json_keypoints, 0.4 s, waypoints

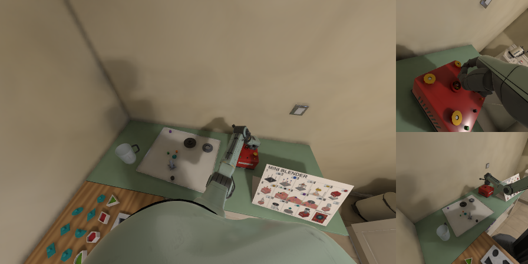R 401 -617 145, 0 0 -100, -28 -96 0, 0, tips 42 93 114, 37 132 145, 7 48 77, -13 45 71. Base. Head -29 49. Camera 98 -39 952, 57 -31 -76, -48 -88 0
{"arm": {"points": [401.3, -616.5, 264.6, 404.0, -607.2, 144.6, 398.3, -626.4, 144.6], "thumb": [41.7, 93.1, 113.7], "index": [37.1, 131.6, 145.4], "middle": [6.9, 48.4, 77.4], "ring": [-13.1, 45.1, 70.9]}, "base": [0.0, 0.0, 0.000], "head": [-0.499, 0.861]}

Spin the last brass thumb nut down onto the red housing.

{"arm": {"points": [437.3, -611.8, 265.0, 440.0, -602.5, 145.0, 434.3, -621.7, 145.1], "thumb": [41.7, 93.1, 113.6], "index": [37.2, 131.5, 145.5], "middle": [6.9, 48.4, 77.0], "ring": [-13.2, 45.5, 70.7]}, "base": [0.1, 0.0, 0.000]}
